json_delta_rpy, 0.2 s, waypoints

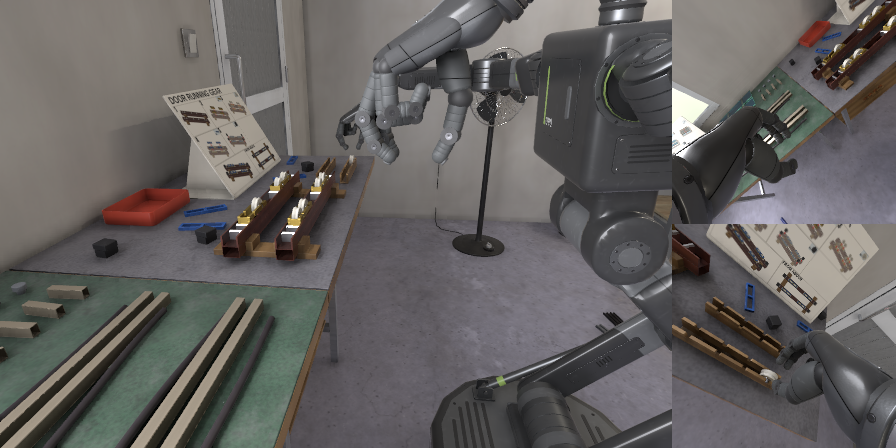R 516 -484 924, 0 0 -100, 100 -2 0, 24, tips 15 28 124, 24 66 125, 6 67 126, -10 40 66, -21 39 60. L 349 399 1106, 0 -1 -100, -98 18 -1, 33, tips 15 -23 124, 24 -71 125, 6 -71 125, -10 -40 66, -22 -39 60. Base. Camera 364 809 1196, 15 -91 -38, -99 -15 -3

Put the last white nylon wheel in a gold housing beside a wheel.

{"right": {"position": {"x": 0.4, "y": 1.0, "z": -0.6}, "thumb": {"thumb_x": 0.2, "thumb_y": 0.6, "thumb_z": 0.1}, "index": {"index_x": 0.0, "index_y": 0.1, "index_z": 0.0}, "middle": {"middle_x": 0.0, "middle_y": 0.1, "middle_z": 0.0}, "ring": {"ring_x": 0.0, "ring_y": 0.0, "ring_z": -0.6}, "little": {"little_x": 0.2, "little_y": 0.0, "little_z": -0.5}}, "left": {"position": {"x": 0.0, "y": -0.2, "z": 0.1}, "rotation": {"roll": -0.1, "pitch": 0.0, "yaw": 0.0}, "thumb": {"thumb_x": -0.3, "thumb_y": 0.7, "thumb_z": 0.1}, "index": {"index_x": 0.0, "index_y": 0.1, "index_z": 0.0}, "middle": {"middle_x": 0.0, "middle_y": -0.7, "middle_z": 0.3}, "ring": {"ring_x": 0.0, "ring_y": 0.1, "ring_z": 0.0}, "little": {"little_x": 0.3, "little_y": 0.0, "little_z": -0.1}}, "base": {"forward": 0.0, "left": 0.1, "turn_left": 0.0}}
